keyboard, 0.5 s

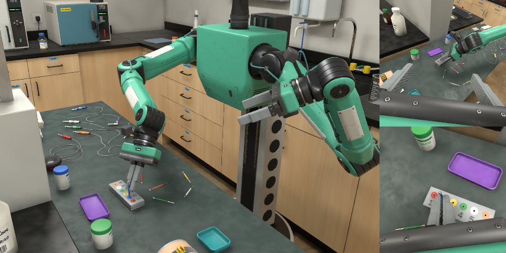R -168 564 893, -24 78 -58, -93 -1 37, 3. L 135 299 807, -88 44 19, 22 1 98, 110. Camera 615, 0 39 92, 100 0 0

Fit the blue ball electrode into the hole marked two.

R> f2 z22
